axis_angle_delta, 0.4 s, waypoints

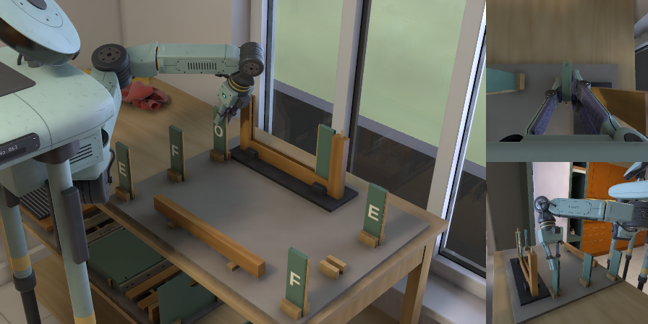R 749 99 149, 0 47 -88, 100 -1 -1, 11. Base. Camera -414 -1135 1036, 61 60 -52, 71 -71 1

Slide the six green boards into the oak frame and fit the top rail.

position: -0.2 -1.1 5.8; rotation: 0.01 -0.01 -1.00 21.7; gripper: 0.1
